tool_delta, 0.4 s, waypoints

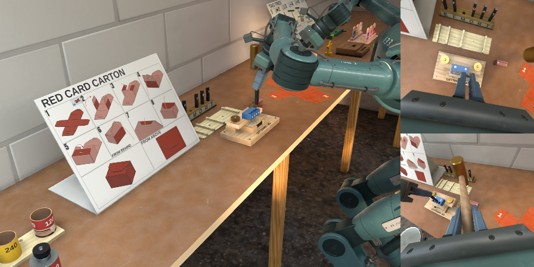R 288 411 1328, -75 66 3, 3 -1 100, 23. L 166 456 1189, -30 93 22, 59 -1 81, 8. Base. Camera 613, -2 47 88, 100 4 0

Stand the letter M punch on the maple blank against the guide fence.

R502500498500503500477 L492499519500500500499
